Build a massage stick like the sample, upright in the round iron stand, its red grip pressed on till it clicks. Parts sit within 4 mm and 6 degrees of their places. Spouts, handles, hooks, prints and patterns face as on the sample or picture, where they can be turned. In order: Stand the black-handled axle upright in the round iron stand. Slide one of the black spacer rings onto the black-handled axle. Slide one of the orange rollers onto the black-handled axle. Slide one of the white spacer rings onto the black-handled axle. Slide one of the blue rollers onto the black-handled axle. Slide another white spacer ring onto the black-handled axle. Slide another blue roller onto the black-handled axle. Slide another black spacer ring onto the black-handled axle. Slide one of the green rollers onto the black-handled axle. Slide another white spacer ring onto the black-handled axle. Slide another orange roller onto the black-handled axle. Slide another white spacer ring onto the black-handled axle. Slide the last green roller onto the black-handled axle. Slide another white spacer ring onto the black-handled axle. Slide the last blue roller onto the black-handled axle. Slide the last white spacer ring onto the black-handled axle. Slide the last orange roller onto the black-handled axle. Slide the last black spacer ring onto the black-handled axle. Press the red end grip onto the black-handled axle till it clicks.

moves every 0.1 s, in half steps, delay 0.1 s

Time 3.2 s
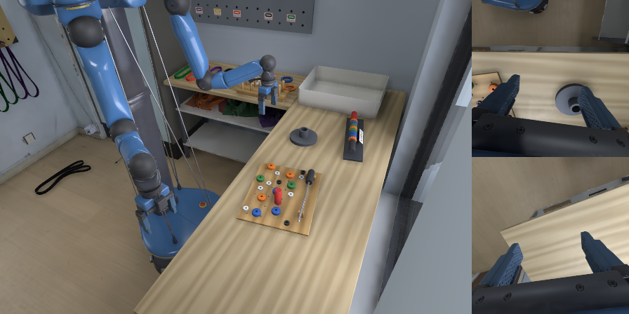C539 R424696410500600500563500578094e388655479 L525702585500600500562500578094e451668603

hold
B502497497
B508489491
B515479483
B521470475
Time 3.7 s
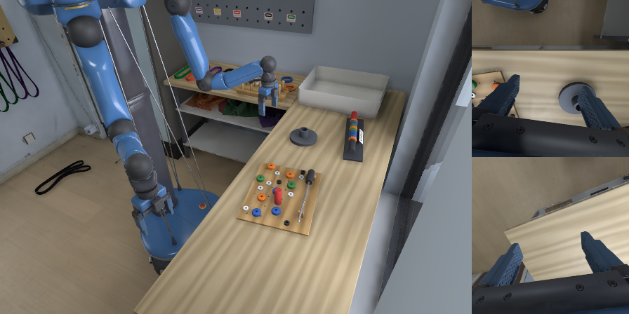C539 R420695405500600499565501576094e385655474 L525702577500600499565501576094e451668596

B526463468
B528458465
R498504494 L498498494 B529457465
B527460467
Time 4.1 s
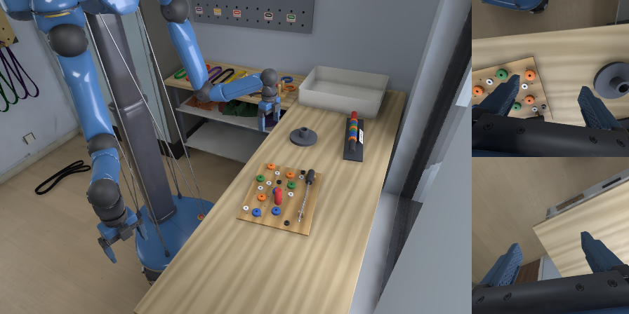C539 R399697379500600500572500569094e372655452 L522702539500600500572500569094e451668567

B523466470
B518473476
B512482484
B506492493
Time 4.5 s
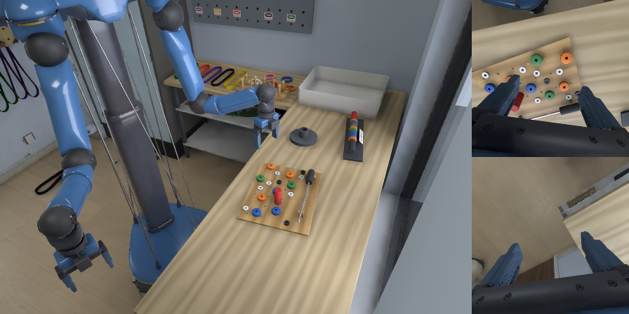C539 R382697362500600501577499564094e361655438 L517702513500600501577499564094e448668547

hold
hold
hold
hold
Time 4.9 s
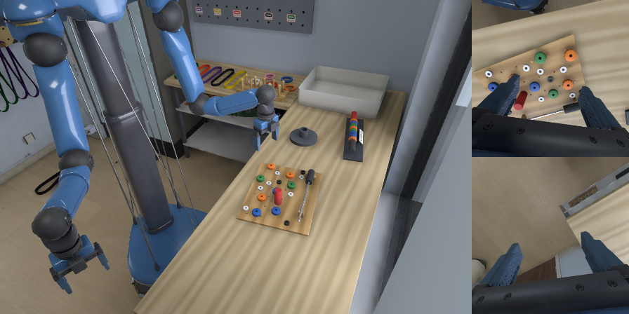C539 R383696364500600500577500563094e361655438 L517702514500600500577500564094e448668546

hold
hold
hold
hold
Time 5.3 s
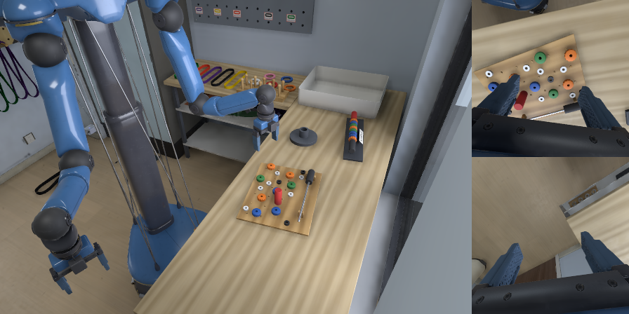C539 R382697363500600500577500563094e361655438 L517702513500600500577500563094e448668546

hold
R501496502 L506500500502492499460
R500494500497500500500 L512500495503482497460
R500494497 L518500490505472496460
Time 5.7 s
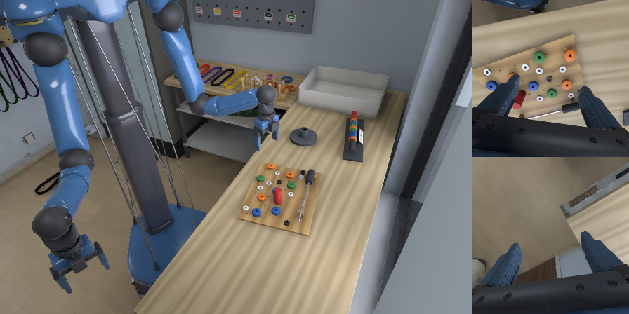C539 R383696363500600499577501563094e361655438 L518702513501600501573498568094e449668545

R500494497496500498500 L522502486505466493500
R500492497496500498500 L525502486503464492460
R500490500496500498500 L525500489503464492460
R500488500496500498500 L522500489505464493500
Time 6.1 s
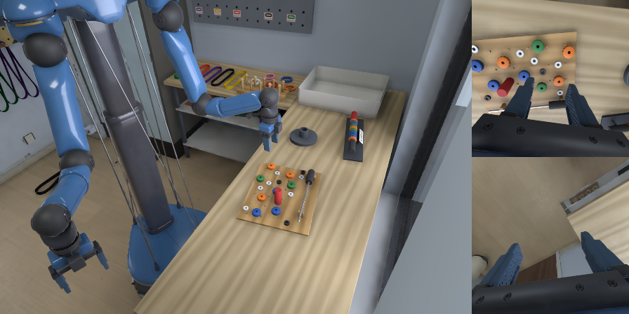C539 R383694362501600497577501563094e360656439 L523703510505600505555493584044e452667543

R500488500494500500500 L524498487503466492500
R500488497493500498500 L522498486502466490500
R500486497493500498500 L522498486502464490500
R500484497493500498500 L522500486502464490500
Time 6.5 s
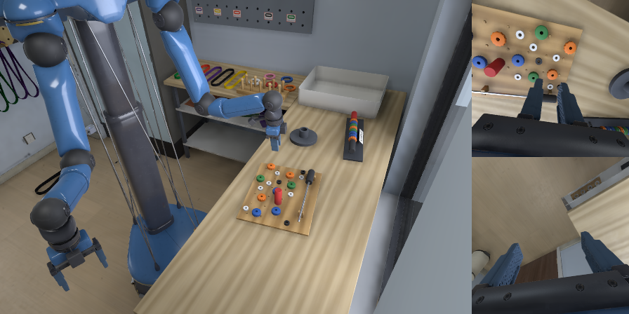C539 R383691362502600491577504563094e360657440 L528703507510599510526488596026e456665540

R502482499493500498500 L524500487502464490500
R500482500492500497500 L522498486501466489500
R500482500492500497500 L522498486499466487500
R500482500493500498500 L521498484499466487500
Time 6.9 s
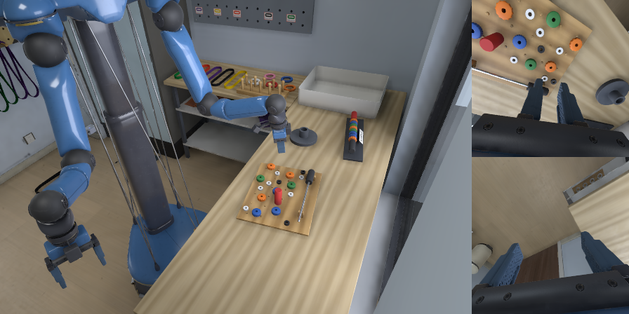C539 R383688362504599486577506563094e360657442 L533703504514598514502486599026e458664537

R499482498493500498500 L521498484501466486500
R499482498492500497500 L521498484499466487500
R500480500492500497500 L521496484498466486500
R501480502493500498500 L520498483498466486500
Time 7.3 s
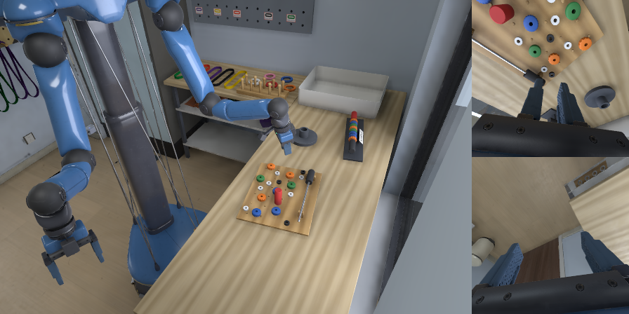C539 R383683361506598479578508562094e359659444 L538702500521596519470488595026e461662533

R500482503493500498500 L518498481497466484500
R498482501493500498500 L521498482497466484500
R498480501492500497500 L521500482497468484500
R498480501492500497500 L520498480495468483500
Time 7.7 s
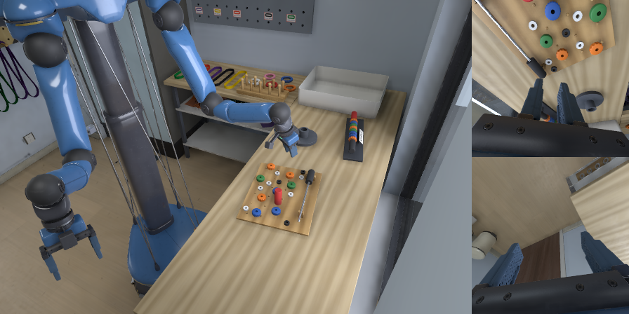C539 R383679362508596474578511562094e358660445 L543702496527594523446495584026e464660529

R498482501493500498500 L517498480493468483500
R500484503494500500500 L517500480493468483500
R500486503494500500500 L518500479493470483500
R500486503493500498500 L518502479491470481500
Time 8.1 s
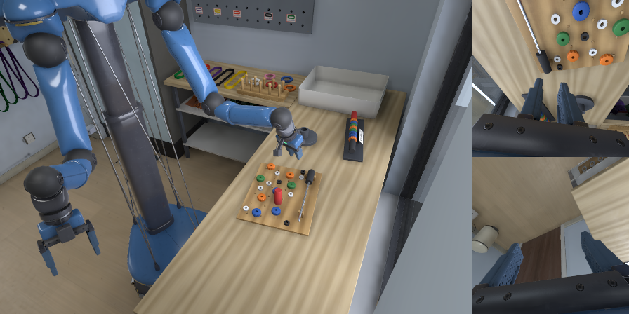C539 R383676362509595469578513561094e358660446 L546702492532591525429506570026e465659527

R500488503 L516504478491470481500
R498488501496500498500 L516506476491470481500
R498490501496500498500 L516508476490470480500
R498492501 L514514477488472481500
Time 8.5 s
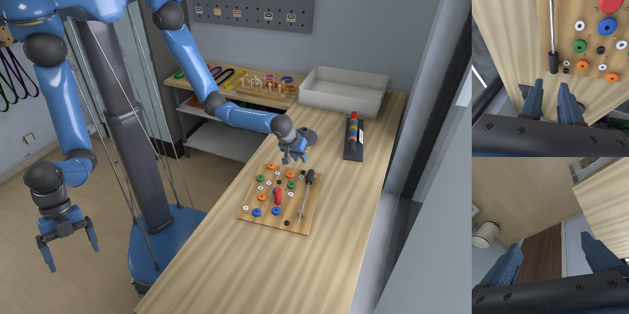C539 R383673363510593466578514561094e358661447 L550703486539588527417521551026e467657523

R500492503497500500500 L513520478490474482500
R501494502 L511526482491480487500
R500496500 L506528489494488490500
R498496501499500498500 L502518496496494495500
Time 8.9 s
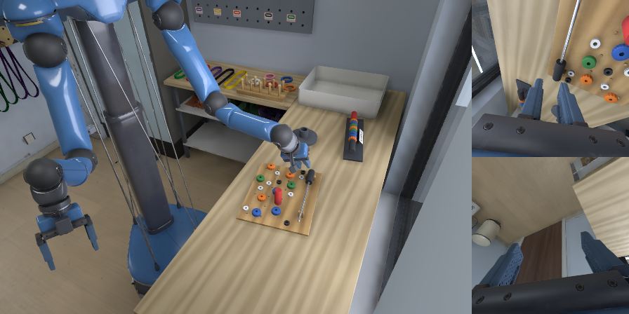C539 R383672363510593464578515561094e358661448 L553708482545585529413535534026e468654520

R498498501 L499506498
hold
hold
hold
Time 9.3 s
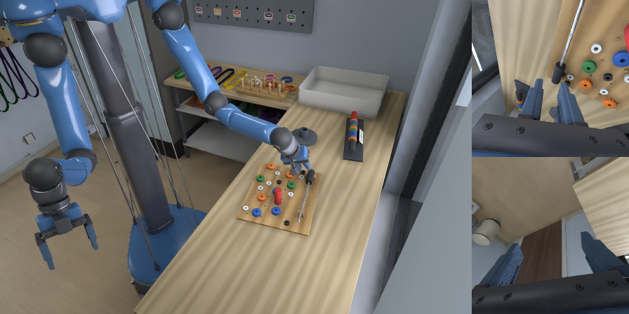C539 R382672363511593464578515561094e358661448 L553710481545585528412536532026e468654519

hold
R500504500 L501504502
R500516500e500516500 L500516500e500516500
R498532501e502534499 L500530500e500534500
R500544500e500544500 L500544500e500544500
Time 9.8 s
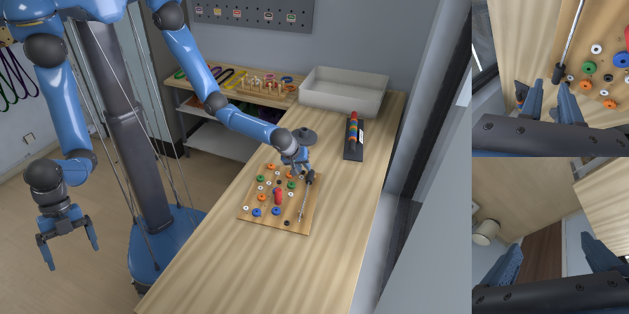C539 R382673363511593464578515561094e358663448 L553712481545585528412536532026e468655519

R500550500e498544504 L500552500e500542500
R501548502e498542504 L500548500e500540500
R500542500e501540502 L500540500e500540500
R500540500e500540500 L500538500e500540500
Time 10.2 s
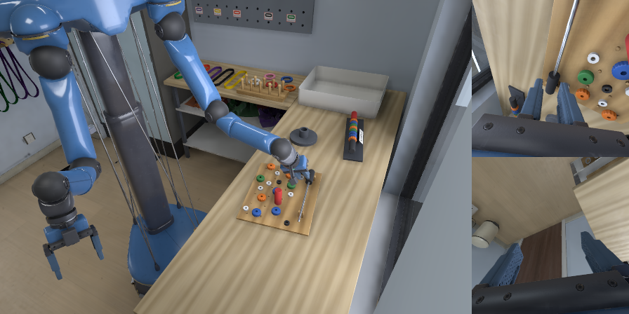C539 R382684363511593464578515561094e357672449 L553722482545585528412536532026e468665519

R498538501e500540500 L500538500e500540500
R498532501e502538496 L500532500e498540501
R500520500e502532493 L500520500e498538501
hold
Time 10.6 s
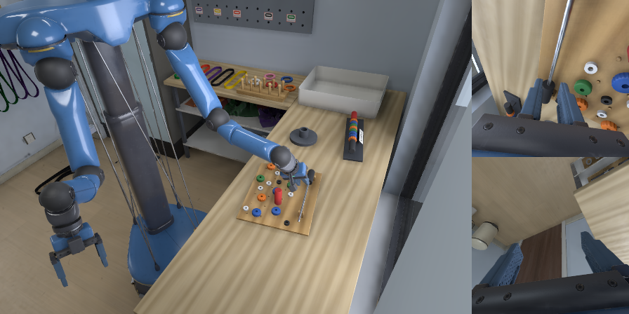C539 R382693363511593464578515561094e357681449 L553731481545585528412536532026e468674519

hold
hold
hold
hold
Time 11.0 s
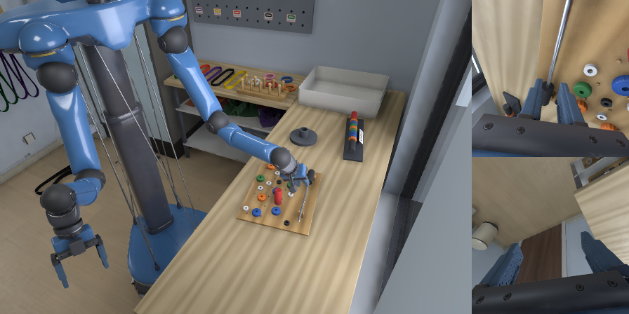C539 R382693363511593464578515561094e358683448 L553732481545585528412536532026e468676519

L506520498
L512538495
L516544494
L516540494
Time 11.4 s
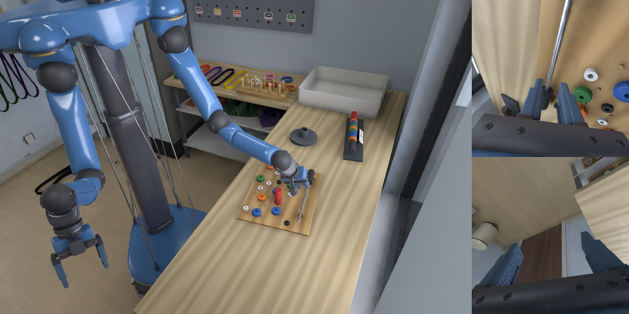C539 R382693363511593464578515561094e358683448 L555737481545585528412536532026e471673517

L512530495
L506520498
L502508499
hold
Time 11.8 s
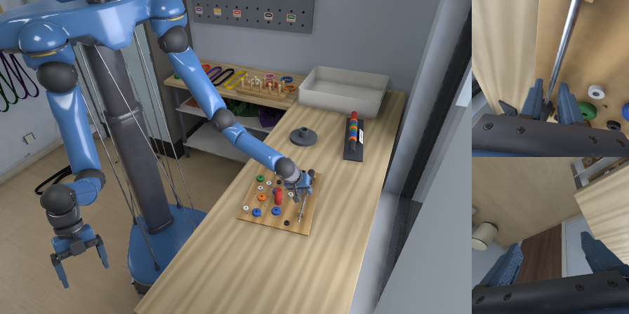C539 R383693363511593464578515561094e358683448 L557743480545585529412536532026e474670515

hold
L500500500500500500474
hold
L500500500
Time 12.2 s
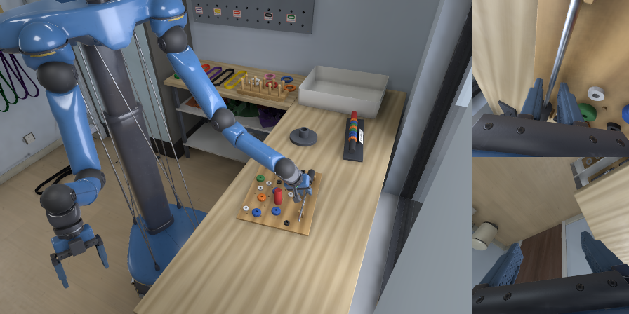C539 R382693363511593464578515561094e358683448 L557743480545585528412536532019e474670515

hold
hold
hold
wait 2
L498478501
